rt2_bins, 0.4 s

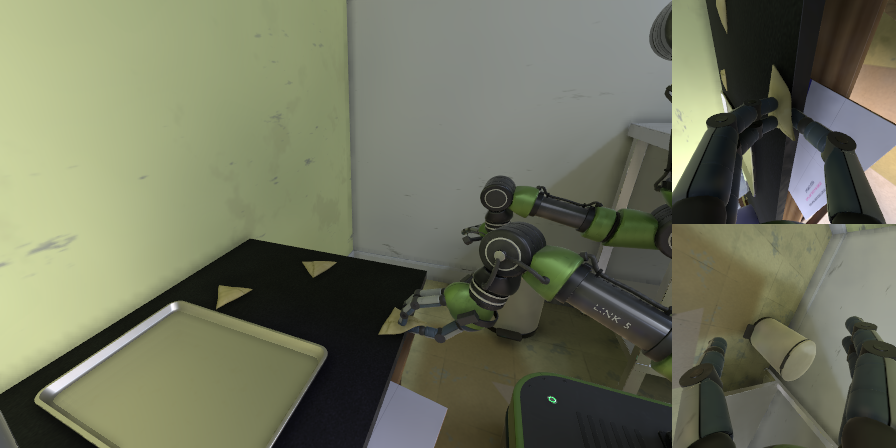R 366 -343 540, 26 -59 -76, 50 -59 63, 126, tips 0 -75 146, 12 74 147, -12 74 147. L 473 104 589, 82 0 -57, -57 1 -82, 7, tips 0 10 146, 12 -15 148, -12 -13 148. Camera 386 593 1003, 41 -83 -39, -91 -42 -4

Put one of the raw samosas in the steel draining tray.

0 128 128 128 128 128 128 0 128 128 128 128 128 128 128 128 128 140 135 156 128 128 128 255 128 128 128 128 128 128 128 128 128
